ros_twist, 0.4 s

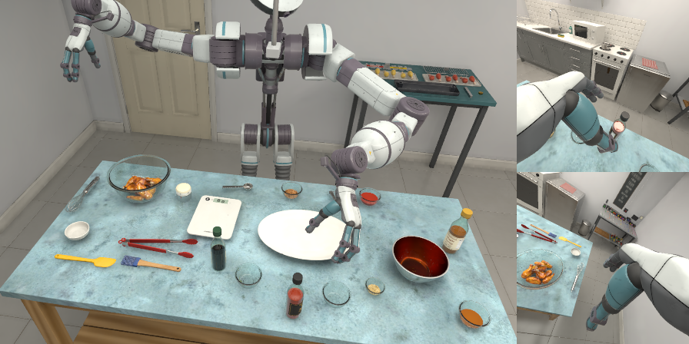R 192 -740 448, 1 0 -100, 94 -34 1, 119, tips 21 -14 152, 30 130 154, 6 130 155. L 892 119 247, 31 -56 -77, -87 -50 1, 104, tips 21 5 153, 30 -120 155, 6 -120 154. Base. Camera 1627 -103 1060, -79 3 -61, 2 100 3

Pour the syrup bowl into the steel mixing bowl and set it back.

right_twist: {linear: {x: 0.000, y: 0.000, z: 0.000}, angular: {x: 0.00, y: 0.00, z: 0.00}}
right_gripper: {position: 0.119}
right_thumb: {thumb_x: 0.000, thumb_y: 0.000, thumb_z: 0.000}
right_index: {index_x: 0.000, index_y: 0.000, index_z: 0.000}
right_middle: {middle_x: 0.000, middle_y: 0.000, middle_z: 0.000}
left_twist: {linear: {x: 0.057, y: 0.268, z: -0.012}, angular: {x: 0.01, y: 0.01, z: 0.42}}
left_gripper: {position: 0.104}
left_thumb: {thumb_x: 0.000, thumb_y: 0.000, thumb_z: 0.000}
left_index: {index_x: 0.000, index_y: 0.000, index_z: 0.000}
left_middle: {middle_x: 0.000, middle_y: 0.000, middle_z: 0.000}
cmd_vel: {linear: {x: 0.000, y: 0.000}, angular: {z: 0.000}}
